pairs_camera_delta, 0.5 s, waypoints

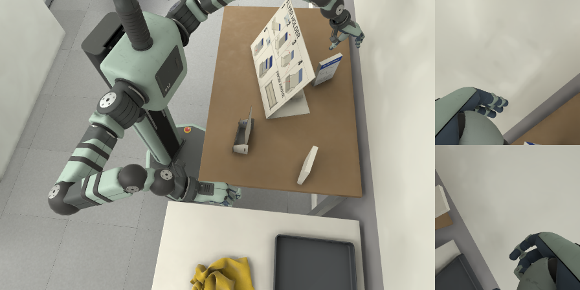R 31 155 807, 48 53 70, 88 -22 -43, 28, tips 13 12 91, 13 68 91, 5 37 62, -8 34 55. L 467 -362 1048, 7 39 92, -99 10 3, 81, tips 12 10 103, 17 -88 105, 4 -89 105, -10 -89 102. Base. Camera 1110, -7 -41 -91

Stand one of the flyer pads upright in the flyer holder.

R: position x=+1 y=-1 z=+0 rotation rx=-0.1 ry=+0.0 rz=+0.0 grip=+1 thumb thumb_x=+0 thumb_y=+0 thumb_z=+0 index index_x=+0 index_y=+1 index_z=+0 middle middle_x=+0 middle_y=+0 middle_z=+0 ring ring_x=+0 ring_y=+0 ring_z=+0 | L: position x=-6 y=-10 z=+76 rotation rx=-0.5 ry=-6.5 rz=-13.3 thumb thumb_x=-2 thumb_y=+19 thumb_z=-12 index index_x=+0 index_y=-18 index_z=-11 middle middle_x=+0 middle_y=-21 middle_z=-14 ring ring_x=+0 ring_y=-18 ring_z=-11 | base forward=+0 left=+0 turn_left=+0.0
